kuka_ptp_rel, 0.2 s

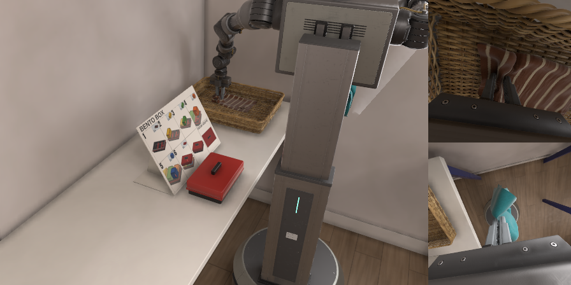R joints 94 7 -113 123 -69 -8 27, 369 -80 263, 0 0 -100, -7 -100 0, 3. L joints 63 41 -126 39 -36 22 -77, 499 571 24, 0 0 -100, -7 -100 0, 19. Torso joints 934. Base. Camera -1349 -71 977, 79 29 -54, 35 -93 2

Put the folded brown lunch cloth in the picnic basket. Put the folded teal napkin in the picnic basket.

R: PTP_REL {A1 0.00, A2 0.08, A3 -0.01, A4 0.17, A5 0.01, A6 -0.09, A7 0.07}
R: GRIP(0.0)
L: PTP_REL {A1 -0.82, A2 -0.76, A3 -0.90, A4 -3.76, A5 0.58, A6 2.81, A7 -0.63}
L: GRIP(49.6)
